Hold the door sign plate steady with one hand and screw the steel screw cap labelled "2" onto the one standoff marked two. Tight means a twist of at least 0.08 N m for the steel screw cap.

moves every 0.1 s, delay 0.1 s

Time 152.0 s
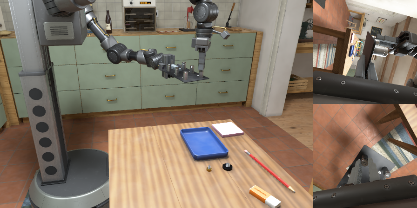C523 R548568495500600501460501408018e497484466 L528576516545501410500400499003e444576612

R499500501499558501500e499498500
R499501500500559501500e499496500
R499501500500559501500e499495501
R499500501500559501500
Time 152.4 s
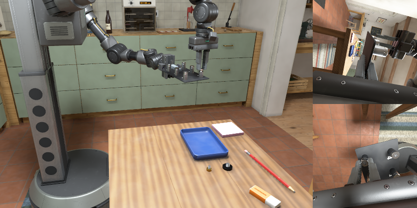C523 R549568495500600501406500467018e497483466 L528576516545501411500400499003e444576611

R499500501500558501500e500499500
R499501501500558501500e499498499
R499501500500559501500e499496500
R499501500500558501500
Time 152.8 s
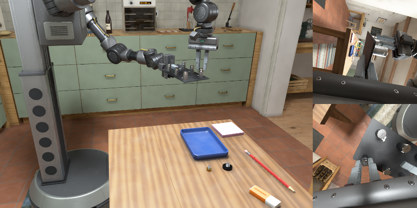C523 R549568495500600501412499548018e497483466 L528576516545501411500400499003e444576611

R499500500500559501500e499498499
R499501501500560501500
R499500501500559501500e500498501
R499501501500559501500
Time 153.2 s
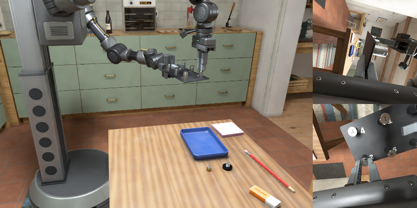C523 R549568495500600501476499597018e497484465 L528576516545501411500400499003e444576611

R499500500500555501514e500502499
R499501500500537501510
R499500500500516500500
hold
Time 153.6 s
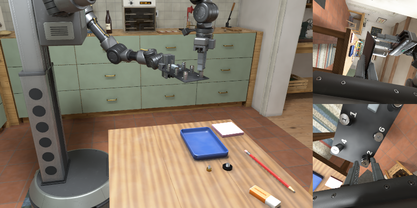C523 R548568495499600501546499589032e497485465 L528576516545501411500400499003e444576611

hold
R499500500500500500500
hold
R500501500
hold
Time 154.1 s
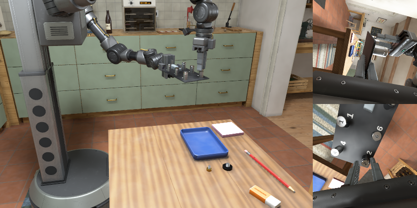C523 R548568495500600501549499587028e497485465 L528576516545501411500400499003e444576611

hold
R499500501
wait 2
R499500500500477499500
R499500500500454499500
